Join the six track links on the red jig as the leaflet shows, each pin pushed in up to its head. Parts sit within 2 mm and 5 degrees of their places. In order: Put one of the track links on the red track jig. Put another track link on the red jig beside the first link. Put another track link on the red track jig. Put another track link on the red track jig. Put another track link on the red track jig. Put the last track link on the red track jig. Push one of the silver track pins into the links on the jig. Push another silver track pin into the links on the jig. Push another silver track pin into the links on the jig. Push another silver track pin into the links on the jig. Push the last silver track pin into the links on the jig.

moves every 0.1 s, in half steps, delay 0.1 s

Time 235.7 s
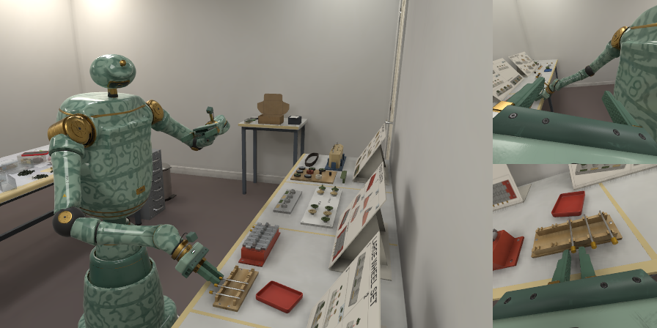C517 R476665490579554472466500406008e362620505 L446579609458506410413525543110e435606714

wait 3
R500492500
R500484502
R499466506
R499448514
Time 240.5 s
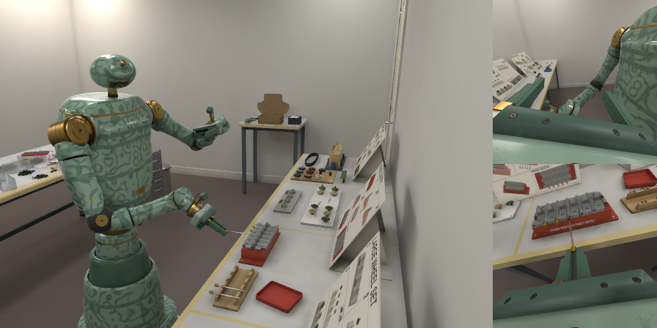C517 R479659559580552471466500406008e371635539 L446579609458506410413525543110e435606714

R511500496
R509498496
hold
hold
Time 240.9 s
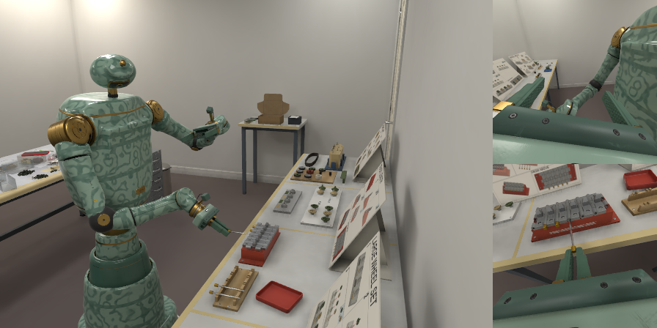C517 R481659558580552471466500406008e373634539 L447579609458506410413525543110e435606714

R502500500
R507500497
R515498495
R527496489
R538496485
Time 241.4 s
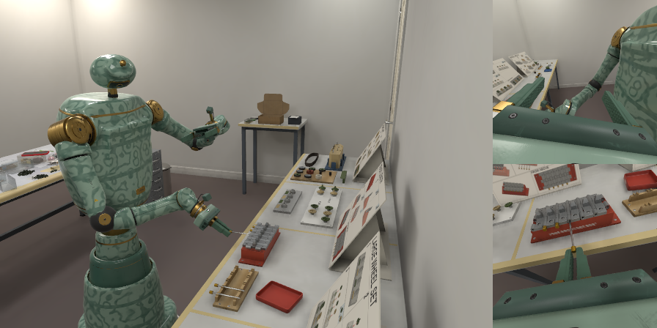C517 R482659558580552471466500406008e375633539 L446579609458506410413525543110e435606714

R545496483
R547496481
R545496483502500500500
R538496485
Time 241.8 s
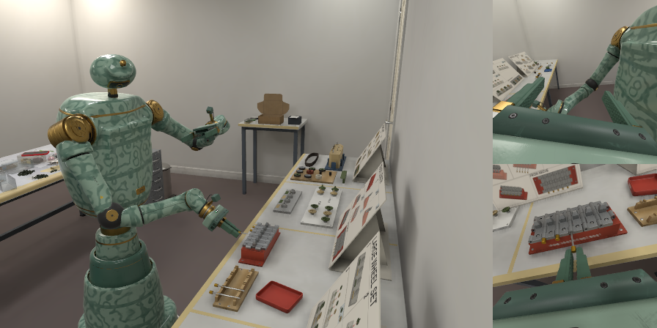C517 R491659554580552470466500406008e382630539 L446579609458506410413525543110e435606714

R529496488
R521496490
R513498495
R507498497
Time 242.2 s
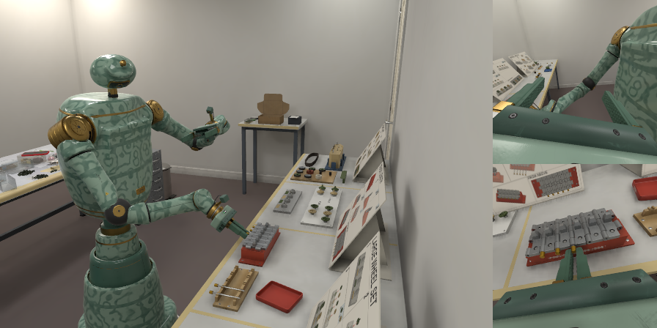C517 R498658552580553471466500406008e388627539 L447579609458506410413525543110e435606714

hold
hold
hold
hold
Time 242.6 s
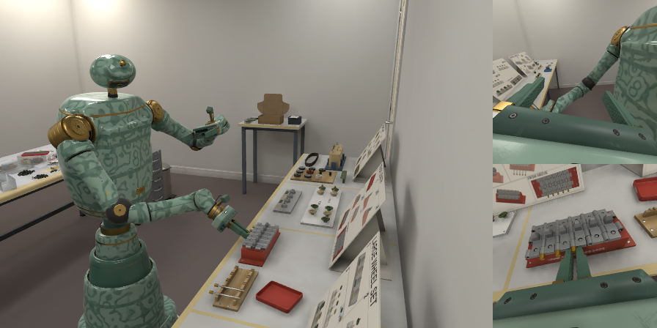C517 R499658551580553471466500406008e388626539 L446579609458506410413525543110e435606714

R502498498498500498510
R500500498498500498512
R500500500
hold
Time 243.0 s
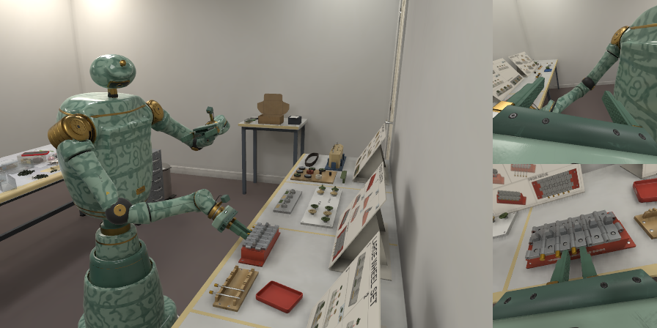C517 R499658551580552471466500406020e388626539 L447579609458506410413525543110e435606714

R495496503
R489490502
R478484499
R470478489
